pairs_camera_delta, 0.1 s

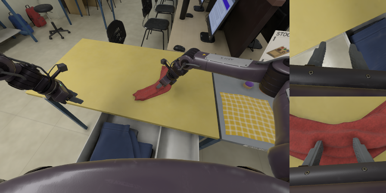R 111 -83 746, -31 28 91, 67 -61 42, 60. L -323 7 542, 23 33 92, 72 57 -39, 47. Base. Head 0 55. Camera 739, 0 -57 -82

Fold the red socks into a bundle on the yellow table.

R: position x=+0 y=+4 z=+6 | L: position x=+0 y=+0 z=+0 | base forward=+0 left=+0 turn_left=+0.0
